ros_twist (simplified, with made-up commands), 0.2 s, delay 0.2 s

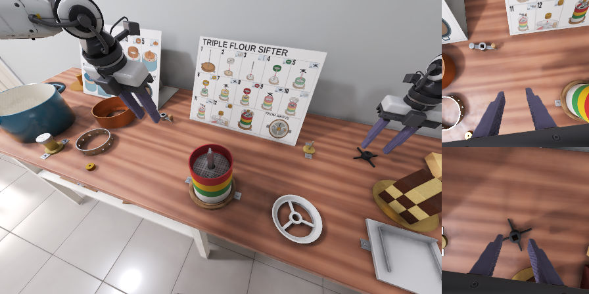R 560 -491 858, 0 0 -100, -35 -94 0, 52. L 545 229 973, 24 -7 -97, -30 -96 0, 44. Base. Camera 149 3 1287, 67 3 -74, 4 -100 0

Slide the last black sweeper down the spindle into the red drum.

right_twist: {linear: {x: 0.001, y: 0.000, z: -0.073}, angular: {x: 0.00, y: 0.00, z: 0.00}}
right_gripper: {position: 0.052}
left_twist: {linear: {x: 0.000, y: 0.000, z: 0.000}, angular: {x: 0.00, y: 0.00, z: 0.00}}
left_gripper: {position: 0.044}
cmd_vel: {linear: {x: 0.000, y: 0.000}, angular: {z: 0.00}}
